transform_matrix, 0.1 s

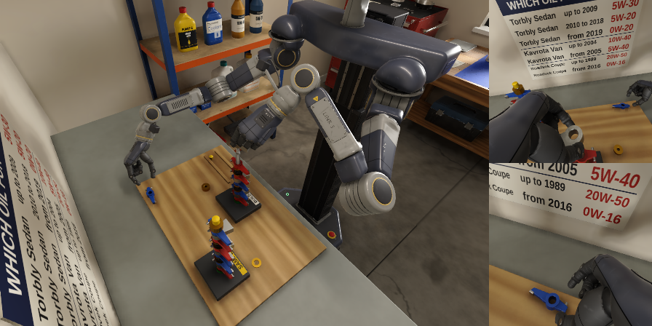R 691 -252 75, 0 47 -88, 100 0 0, 24, tips 15 19 124, 15 74 125, 6 43 74, -10 40 66, -22 40 59. L 460 16 326, 10 -45 -88, -98 -22 0, 11, tips 17 -29 124, 16 -65 125, 7 -45 63, -10 -43 56, -22 -42 50. Base. Camera 792 462 808, -43 -55 -72, -79 61 1
right matrix: 0.001 1.000 -0.003 0.691 0.883 0.000 0.470 -0.252 0.470 -0.003 -0.883 0.075; gripper: 0.024; thumb: 0.015 0.019 0.124; index: 0.015 0.074 0.125; middle: 0.006 0.043 0.074; ring: -0.010 0.040 0.066; little: -0.022 0.040 0.059
left matrix: 0.195 -0.976 0.102 0.460 -0.863 -0.220 -0.454 0.016 0.466 0.000 -0.885 0.326; gripper: 0.011; thumb: 0.017 -0.029 0.124; index: 0.016 -0.065 0.125; middle: 0.007 -0.045 0.063; ring: -0.010 -0.043 0.056; little: -0.022 -0.042 0.050
base: 0.000 0.000 0.000

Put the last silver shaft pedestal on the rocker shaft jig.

right gripper: 0.025; thumb: 0.015 0.020 0.124; middle: 0.006 0.044 0.073; little: -0.022 0.040 0.060
left matrix: 0.196 -0.975 0.102 0.458 -0.863 -0.221 -0.454 0.010 0.466 0.001 -0.885 0.321; gripper: 0.000; thumb: 0.017 -0.046 0.119; index: 0.018 -0.050 0.120; ring: -0.010 -0.042 0.056
